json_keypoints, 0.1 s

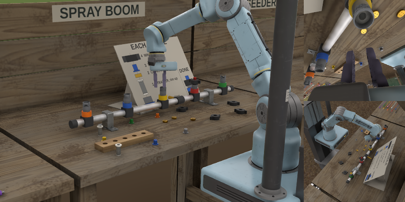R 579 57 957, -21 13 -97, -63 -77 3, 20. Base. Camera -745 1193 1375, 74 -62 -27, -64 -77 1
{"arm": {"points": [603.2, 41.2, 1073.2, 591.3, 72.4, 956.2, 565.7, 41.2, 957.4]}, "base": [0.0, 0.0, 0.000]}

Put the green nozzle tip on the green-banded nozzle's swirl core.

{"arm": {"points": [595.5, 33.7, 1054.9, 585.8, 80.3, 942.9, 552.2, 57.9, 943.8]}, "base": [0.0, -0.1, -0.001]}
